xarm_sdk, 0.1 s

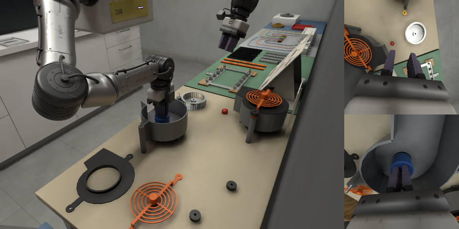R 311 -139 104, 0 -1 -100, 2 100 -1, 8. L 425 157 284, -19 -32 -93, -86 51 0, 31. Base. Camera 711 -693 535, -45 71 -54, 85 53 -1
right.set_servo_cartesian([311.2, -138.8, 104.1, -179.7, -0.1, 179.1])
right.set_gripper_position(69)
left.set_servo_cartesian([425.1, 157.4, 284.2, -179.8, -22.0, -120.8])
left.set_gripper_position(282)
base.move(0.0, 0.0, 0.0)

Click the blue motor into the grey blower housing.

right.set_servo_cartesian([311.2, -138.8, 97.1, -179.7, 0.0, 179.0])
right.set_gripper_position(0)
left.set_servo_cartesian([425.6, 157.4, 284.2, -179.8, -21.9, -120.8])
base.move(0.0, -0.1, 0.0)
